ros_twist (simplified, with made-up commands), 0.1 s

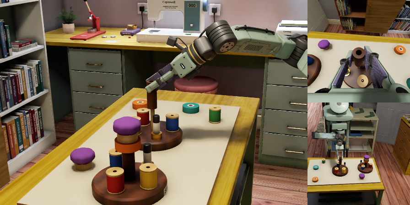R 805 -74 186, 80 -3 -60, -4 -100 1, 29. Base. Camera 562 1062 537, 20 -92 -33, -98 -20 -2

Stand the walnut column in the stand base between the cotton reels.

twist: {linear: {x: 0.009, y: -0.001, z: -0.112}, angular: {x: 0.00, y: 0.00, z: 0.00}}
gripper: {position: 0.024}
cmd_vel: {linear: {x: 0.000, y: 0.000}, angular: {z: 0.00}}
